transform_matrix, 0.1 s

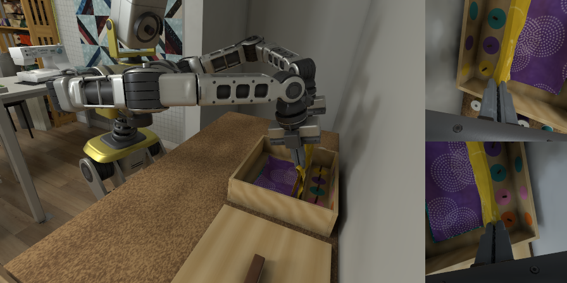R 605 59 942, 26 26 -93, 94 17 31, 2. L 571 253 943, 30 5 -95, -94 -16 -30, 2. Base. Camera 714 -485 1241, -52 73 -44, 80 60 5
right matrix: -0.234 0.937 0.260 0.605 0.952 0.167 0.256 0.059 0.196 0.307 -0.931 0.942; gripper: 0.002
left matrix: 0.172 -0.939 0.298 0.571 -0.985 -0.164 0.053 0.253 -0.001 -0.303 -0.953 0.943; gripper: 0.002
base: 0.000 0.000 0.000

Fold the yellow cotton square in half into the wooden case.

right matrix: -0.226 0.943 0.245 0.598 0.954 0.163 0.252 0.058 0.197 0.291 -0.936 0.932; gripper: 0.001
left matrix: 0.172 -0.943 0.284 0.564 -0.985 -0.164 0.051 0.253 -0.001 -0.289 -0.957 0.933; gripper: 0.001
